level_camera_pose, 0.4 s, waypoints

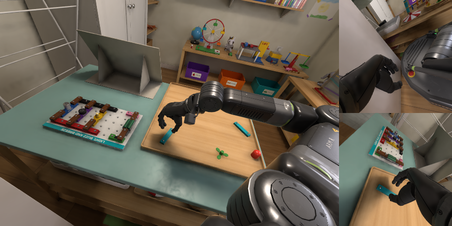R 55 417 379, -1 100 0, -87 -1 50, 30, tips 15 25 125, 23 70 126, 6 70 126, -10 41 66, -21 39 60. L -138 805 -315, 8 99 15, 21 13 -97, 31, tips 15 -23 124, 21 -70 126, 4 -70 125, -12 -71 122, -28 -73 109. Base. Head -45 34. Camera 1244, 9 66 74, 99 -14 0
R514604345499600500413499550030t500500500i500500500m500500500r500500500l500500500 L466701171508599515521513403031t500500500i500500500m500500500r500500500l500500500 B500500500 E500500

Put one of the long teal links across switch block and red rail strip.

R514613346500600500413500550031 Ll500499500
